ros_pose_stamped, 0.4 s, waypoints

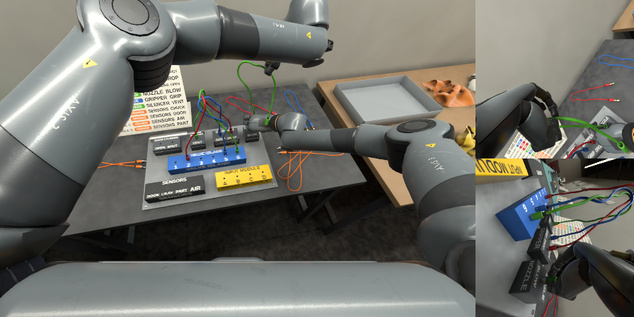R 687 -65 87, 62 16 -77, 0 98 20, 6, tips 14 33 124, 24 55 124, 6 57 124, -15 72 121. L 677 -87 365, -2 34 -94, -100 -9 -1, 0, tips 18 -37 108, 24 -53 109, 6 -45 63, -14 -43 57. Base. Head 0 57. Camera 117 1 715, 54 0 -84, 0 -100 0
right_pose: {position: {x: 0.6869, y: -0.0654, z: 0.0875}, orientation: {x: 0.033, y: 0.939, z: 0.096, w: 0.329}}
right_gripper: {position: 0.0065}
right_thumb: {thumb_x: 0.0141, thumb_y: 0.0334, thumb_z: 0.1241}
right_index: {index_x: 0.0243, index_y: 0.0554, index_z: 0.1239}
right_middle: {middle_x: 0.0056, middle_y: 0.0573, middle_z: 0.1242}
right_ring: {ring_x: -0.0148, ring_y: 0.0719, ring_z: 0.1208}
left_pose: {position: {x: 0.6766, y: -0.0867, z: 0.3647}, orientation: {x: -0.727, y: 0.664, z: 0.125, w: 0.120}}
left_gripper: {position: 0.0000}
left_thumb: {thumb_x: 0.0176, thumb_y: -0.0369, thumb_z: 0.1084}
left_index: {index_x: 0.0244, index_y: -0.0526, index_z: 0.1093}
left_middle: {middle_x: 0.0056, middle_y: -0.0454, middle_z: 0.0632}
left_ring: {ring_x: -0.0136, ring_y: -0.0430, ring_z: 0.0566}
base: {forward: 0.0000, left: 0.0000, turn_left: 0.000}
head: {pan: 0.000, tilt: 0.999}

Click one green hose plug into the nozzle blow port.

right_pose: {position: {x: 0.6841, y: -0.0626, z: 0.0751}, orientation: {x: 0.034, y: 0.934, z: 0.040, w: 0.354}}
right_gripper: {position: 0.0000}
right_thumb: {thumb_x: 0.0201, thumb_y: 0.0543, thumb_z: 0.1173}
right_index: {index_x: 0.0233, index_y: 0.0472, index_z: 0.1207}
right_middle: {middle_x: 0.0056, middle_y: 0.0434, middle_z: 0.1177}
right_ring: {ring_x: -0.0149, ring_y: 0.0720, ring_z: 0.1207}
left_pose: {position: {x: 0.6784, y: -0.0874, z: 0.3638}, orientation: {x: -0.727, y: 0.664, z: 0.126, w: 0.119}}
left_gripper: {position: 0.0003}
left_thumb: {thumb_x: 0.0181, thumb_y: -0.0444, thumb_z: 0.1050}
left_index: {index_x: 0.0240, index_y: -0.0465, index_z: 0.1060}
left_middle: {middle_x: 0.0056, middle_y: -0.0455, middle_z: 0.0631}
left_ring: {ring_x: -0.0134, ring_y: -0.0424, ring_z: 0.0562}
base: {forward: 0.0002, left: 0.0000, turn_left: 0.000}
